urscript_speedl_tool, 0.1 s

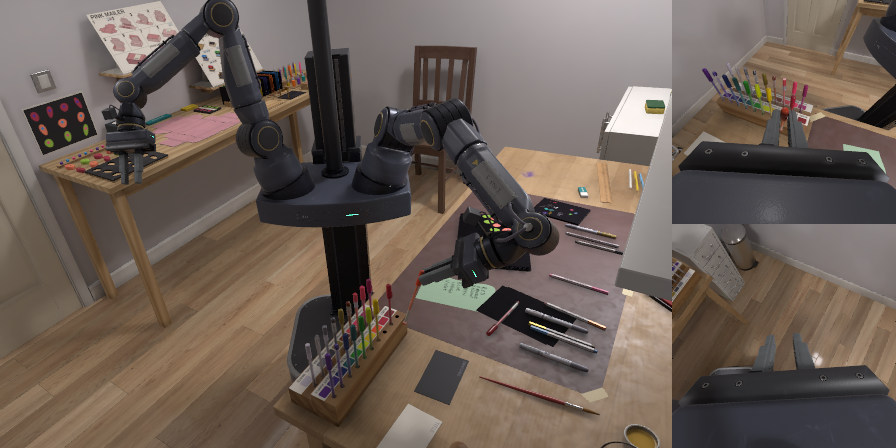R -568 473 1095, -2 80 -61, -100 0 4, 24. L 125 601 769, -84 50 20, 27 6 96, 10. Base. Camera 820, -5 51 86, 100 10 0

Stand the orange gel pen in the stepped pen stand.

speedl(in_tool([0.000, 0.000, 0.000, 0.00, 0.00, 0.00]), a=5) # right
rq_move(199) # right
speedl(in_tool([-0.007, -0.018, 0.114, -0.04, 0.20, -0.12]), a=5) # left
rq_move(255) # left
set_base([0.000, 0.000, 0.00])
